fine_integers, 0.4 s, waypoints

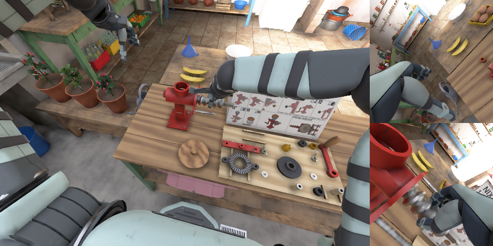R 550 10 175, 0 7 -100, 100 2 0, 38, tips 12 16 105, 16 66 105, 3 66 105, -11 67 102. L 557 307 345, 0 0 -100, -100 0 0, 81, tips 13 10 103, 18 -89 104, 3 -89 105, -11 -90 102. Base. Camera 127 19 606, 56 13 -82, 23 -97 0
55037,1041,17505,-21644,-22067,-746,3800,1202,1567,10451,1636,6609,10542,305,6645,10539,-1111,6683,10195,55687,30750,34492,22156,-22233,33,8060,1261,1030,10331,1773,-8899,10427,338,-8948,10526,-1055,-9013,10209,0,0,0

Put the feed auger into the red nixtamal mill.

54985,1420,17815,-21616,-22086,-749,2317,1666,5948,8364,1677,4001,9820,387,5236,10139,-1023,6040,10123,55621,30696,34543,22162,-22241,35,8060,1261,1028,10332,1773,-8899,10427,338,-8948,10526,-1055,-9013,10209,0,6,1
